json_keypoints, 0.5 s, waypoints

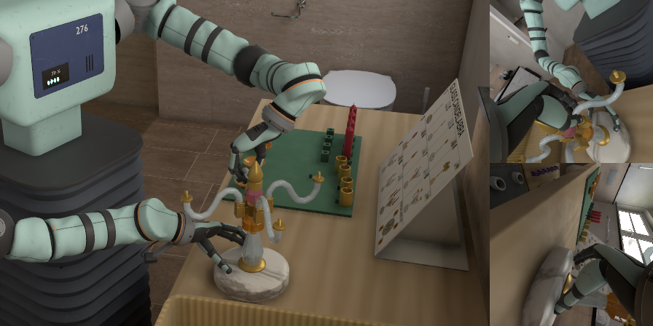R 469 35 36, 80 14 -59, -11 99 8, 79, tips 3 -6 103, 13 87 104, 3 85 105. L 474 61 216, -1 4 -100, 59 81 3, 6, tips 12 -28 104, 20 -46 106, 5 -48 105. Base. Camera 1036 -834 818, -47 74 -48, 84 55 2
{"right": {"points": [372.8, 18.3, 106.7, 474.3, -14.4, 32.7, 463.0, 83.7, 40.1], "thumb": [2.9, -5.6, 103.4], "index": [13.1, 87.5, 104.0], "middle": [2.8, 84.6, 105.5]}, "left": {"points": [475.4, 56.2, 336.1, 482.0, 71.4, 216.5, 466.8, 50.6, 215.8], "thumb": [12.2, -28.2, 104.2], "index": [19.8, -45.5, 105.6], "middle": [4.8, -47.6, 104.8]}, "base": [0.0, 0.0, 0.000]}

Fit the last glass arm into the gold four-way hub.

{"right": {"points": [374.1, 17.8, 101.0, 474.8, -15.0, 26.3, 463.7, 82.5, 33.3], "thumb": [12.5, -6.2, 104.5], "index": [17.8, 85.5, 105.1], "middle": [3.1, 84.4, 105.4]}, "left": {"points": [476.5, 55.8, 328.9, 481.4, 68.8, 209.3, 469.6, 52.6, 208.7], "thumb": [13.8, -39.7, 100.4], "index": [18.1, -38.1, 102.7], "middle": [4.5, -43.0, 102.3]}, "base": [0.3, -0.3, -0.001]}
